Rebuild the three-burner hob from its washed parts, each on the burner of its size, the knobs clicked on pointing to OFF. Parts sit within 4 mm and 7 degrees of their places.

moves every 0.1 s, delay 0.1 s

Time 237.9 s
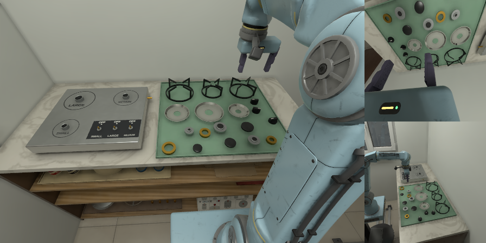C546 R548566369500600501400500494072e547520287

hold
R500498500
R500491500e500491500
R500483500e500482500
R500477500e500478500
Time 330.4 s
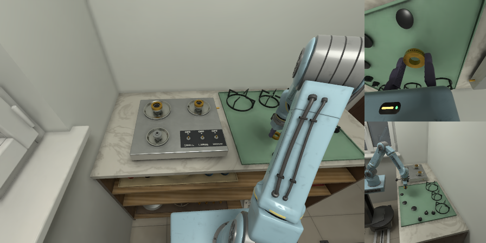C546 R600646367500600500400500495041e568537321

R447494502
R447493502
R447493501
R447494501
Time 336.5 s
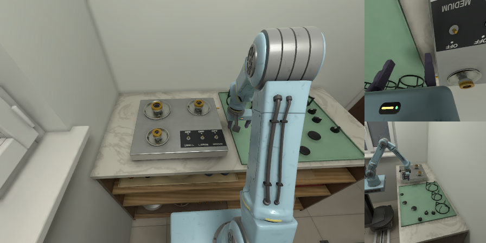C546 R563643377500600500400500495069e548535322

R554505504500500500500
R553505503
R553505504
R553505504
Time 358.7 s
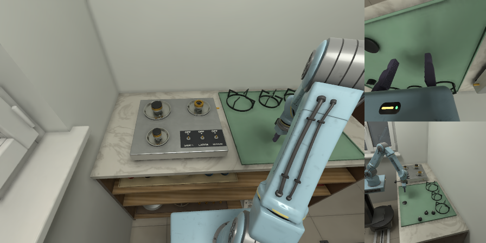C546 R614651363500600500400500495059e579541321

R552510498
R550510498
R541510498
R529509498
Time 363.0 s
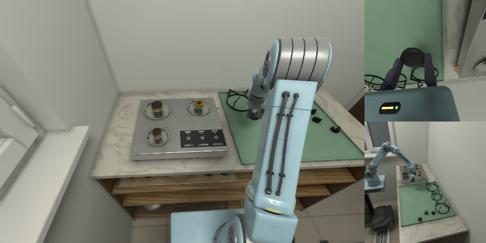C546 R579638392500600500400500495048e557541329

R453488524
R451488524
R451488524
R452488524
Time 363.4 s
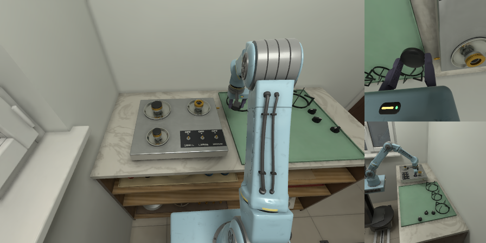C546 R558633403500600500400500495048e547543332

R452489524
R452490524
R452490524
R453492524
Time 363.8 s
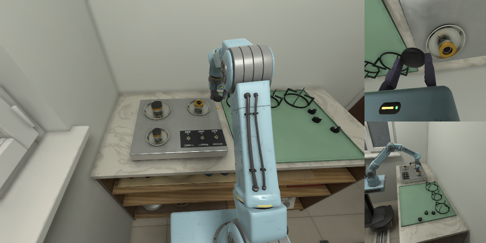C546 R537627413500600500400500495048e537547336

R456494522
R467497517
R478500511
R489501505
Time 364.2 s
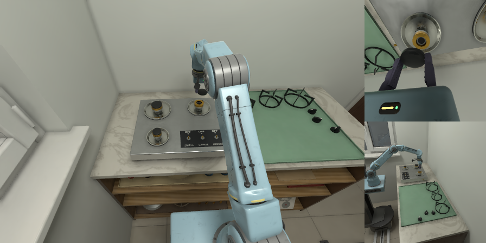C546 R520625422500600500400500495048e529556342

hold
hold
R501500500500501499500
hold
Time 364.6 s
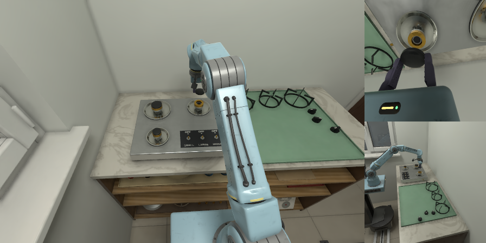C546 R518626422499600500400499495048e527557343

hold
R500507500
R500516500
R500523500
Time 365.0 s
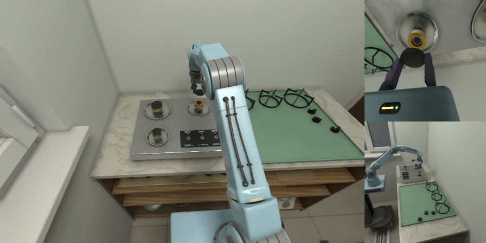C546 R518628423500600500400500495048e527558344

R500527500
R500526500
R500523500
R500517500
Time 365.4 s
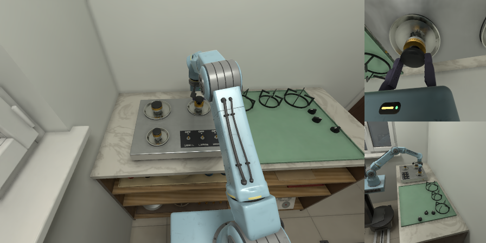C546 R518639423500600500400500495048e526561346

R500511500
hold
R500501500
hold
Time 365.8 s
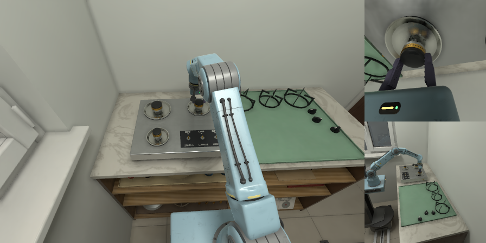C546 R518643423500600500400500495048e526563347

hold
R500500500500499500512
hold
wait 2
R500497500
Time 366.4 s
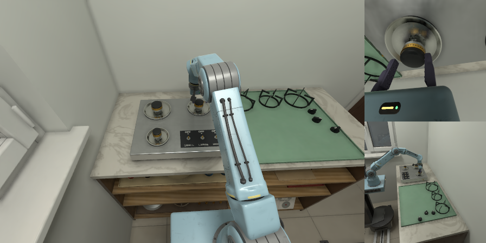C546 R518643423500600500400500495060e526563347

R499492500
R503487501501502500500
R512483505502504500500
R526484509503507500460
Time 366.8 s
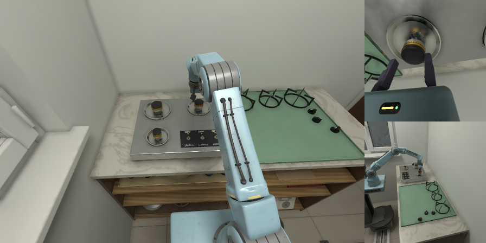C546 R518640423500600500400500496060e526562346

R538490513505511500460
R544496515507515500460
R545499515507516499466
R545501515507516498500
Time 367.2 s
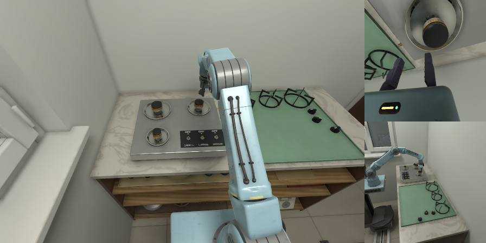C546 R536635429501600509401500515033e534560347

R544504515507516498500
R544505515507516498500
R544506515507516497500
R544507515507516497500
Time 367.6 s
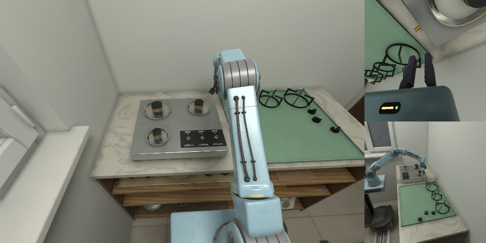C546 R555637435508598518408500539018e540563350

R545509515507516496500
R544510515506515496500
R542511515505515496500
R536512512504512497500
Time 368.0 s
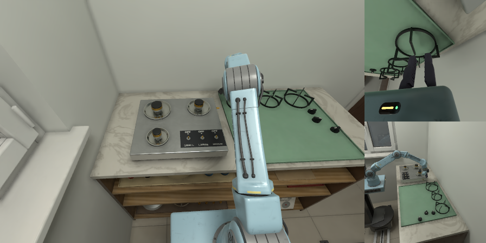C546 R572640441516596524418500557018e545569353

R525512508503507498500
R514508505
hold
hold
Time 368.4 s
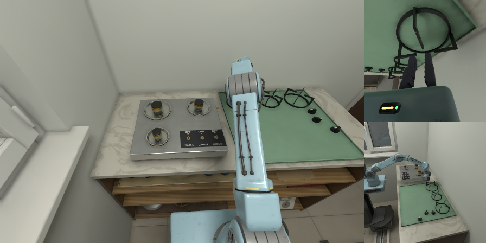C546 R584645445522594525425500567018e549576357

hold
hold
R500507499
R501513499
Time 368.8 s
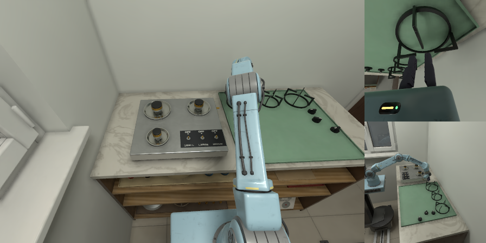C546 R584645445522594526425500566018e549576357

R500519499
R500521499
R500517499
R500511500500500499482
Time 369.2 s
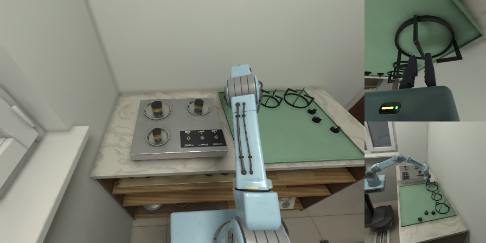C546 R584654445522594525425500566018e549580358

R501506499
R501503499
R501500499
hold
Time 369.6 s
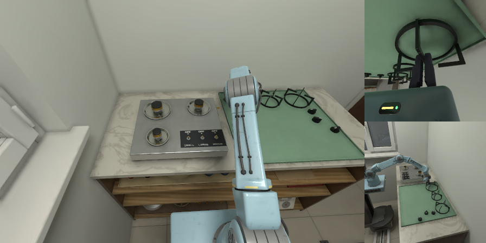C546 R584656445523594526425500567005e549580359

hold
R500494500
R499487500
R495476499
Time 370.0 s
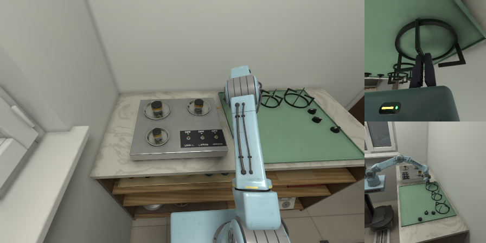C546 R584654444523594525425500566004e549580358

R488466496501498500500
R476462492501492500500
R464463489501487500500
R457467487500484499500
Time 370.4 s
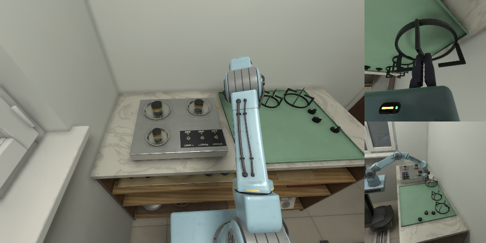C546 R577641442520594527420500560004e546571354

R455472486500482499500
R454477486500481500500
R455480486500481500500
R456483487501481500500e487479481
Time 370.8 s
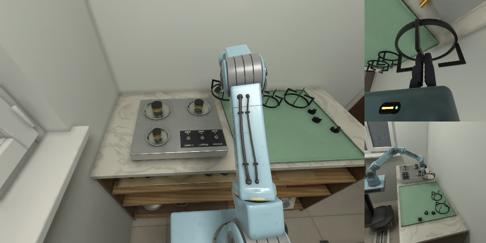C546 R557629436512594531407500536004e539556345

R456484487501481500500
R456486486500481500500
R457488486500481500500
R456490486500481500500
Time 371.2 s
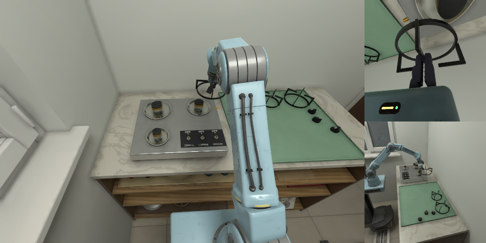C546 R537623430503594534400500507004e535548337

R457491487501481500500
R457492487501481501500
R457493486500481501500
R456495486500481500500
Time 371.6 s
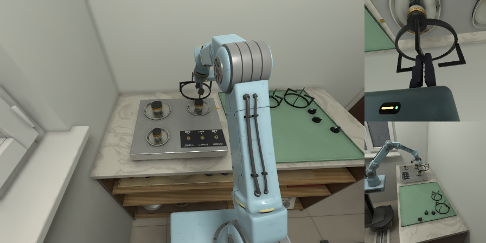C546 R518620424492594533403500478004e532544332

R456497487501481500500
R456499486501481500500
R455501486500481500500
R454505486500481501500
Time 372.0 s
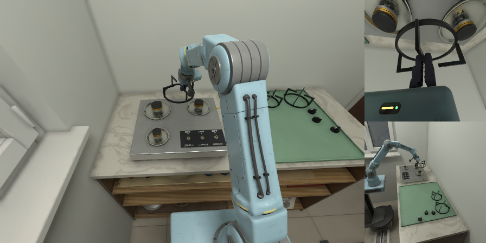C546 R496619417483594529415501447004e528543330

R454509486500481501500
R457517486501483501500
R462525488501487500500
R476526492500493500500
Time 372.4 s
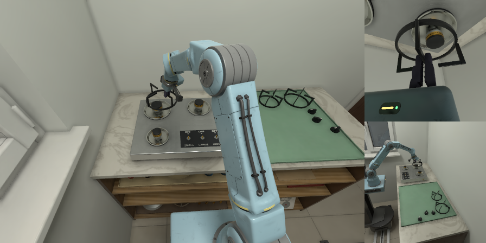C546 R479625412476594524430500429004e525545331

R489521496
R498511499
hold
hold
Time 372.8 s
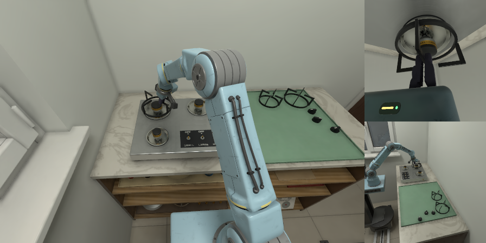C546 R474633410475594523433500426004e521549334

hold
hold
R500506500501500501500
R500512500
R501512501
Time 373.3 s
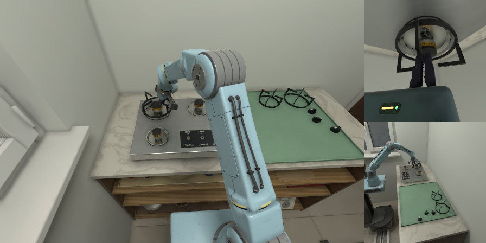C546 R474635410475594523433500426004e521549334

R501508501
R500508499
R500508499
R500504499
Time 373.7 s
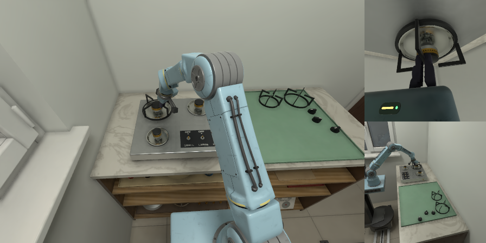C546 R474640410475594523433500426004e521551336

hold
hold
hold
R500500500500500500510
hold
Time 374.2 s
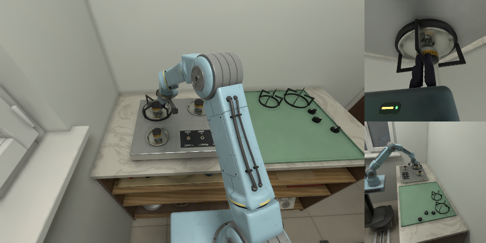C546 R474640410475594524433500426004e521551336

hold
hold
R500496500
R499489499
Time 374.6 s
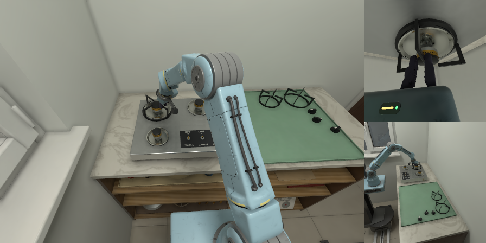C546 R474640410475594523433500426016e521551336

R505483500500501500500
R516482504500504500500
R530485509500508500503
R541489513499513500503
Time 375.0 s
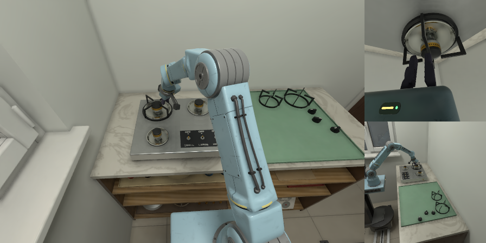C546 R481633412476594525428500431018e524547334

R546493514499517500500
R547495515500518500500
R547498514500518500500
R546499514500519499500
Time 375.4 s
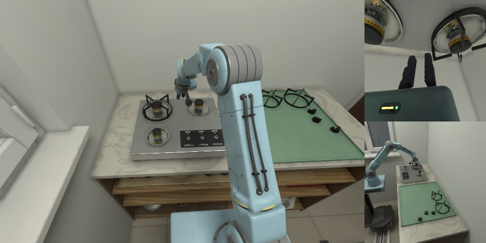C546 R502630418483594530412500452019e530545333

R545500514500519499500
R544500513500518500500
R544502513500518500500
R544502513500518500500
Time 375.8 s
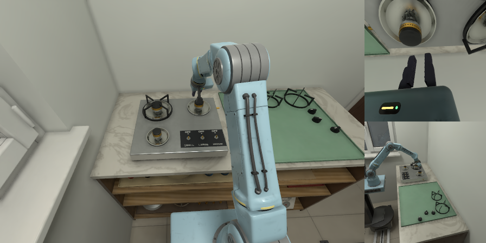C546 R519630423491594533403500475019e532546334

R544503514500518499500
R545503514500518499500
R543503513500518500500
R544504513500518500500
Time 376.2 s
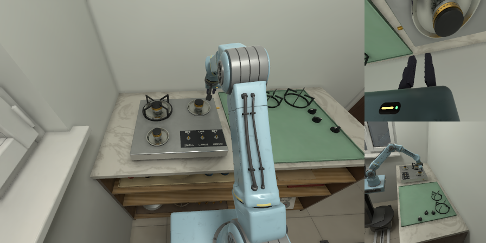C546 R539632429501594534400500502019e536549338

R545504514501518500500
R544505513501518500500
R545506513500519499500
R545507514500518499500
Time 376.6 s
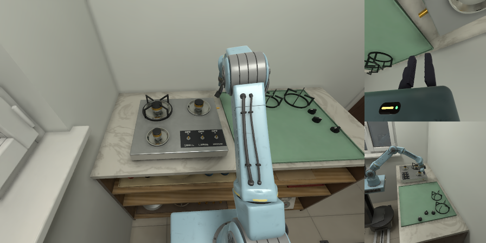C546 R558634435510594533405500530019e540554343

R545508514500518500500
R547509514500519500500
R546512514500517500500
R545515514500516500500
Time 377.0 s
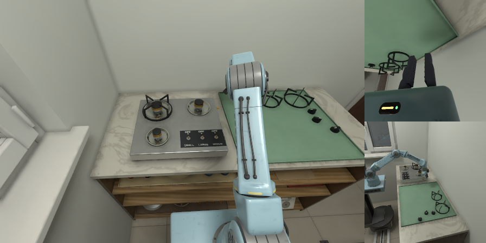C546 R578637441519594528417500555019e545565351

R538515511500512500500
R523516507500506500500
R512512503
R505505501501501499500
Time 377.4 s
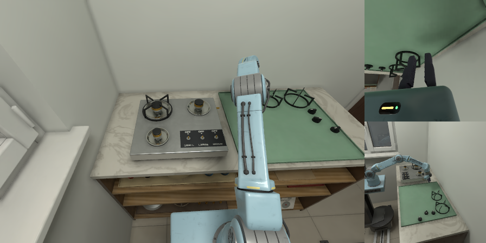C546 R592644445522594525426500567019e554577357

hold
R499499500500500500500
hold
hold
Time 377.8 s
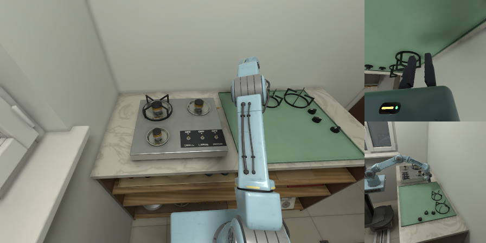C546 R593645445523594525426500567019e554578358

R499500500 B500497500
B500490500
B500479500
B500469500
